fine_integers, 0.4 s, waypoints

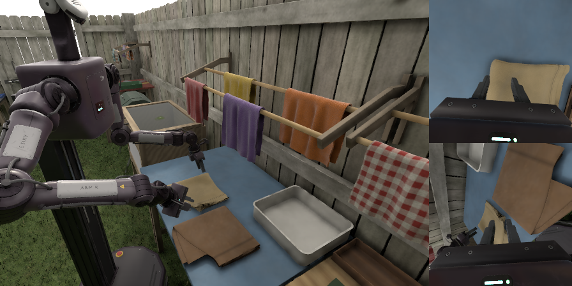R 464 -189 204, 44 55 -71, -33 -64 -69, 23. L 501 257 83, 25 -3 -97, 44 -89 14, 46. Base. Camera 545 -882 811, 3 90 -44, 100 -4 -1
46445,-18922,20399,-23127,6392,-3924,2326,50092,25673,8334,29493,7107,3568,4582,0,0,0

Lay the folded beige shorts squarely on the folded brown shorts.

46502,-18993,20359,-23121,6394,-3919,2326,51177,23105,8316,29489,7100,3576,4582,-949,2204,-1
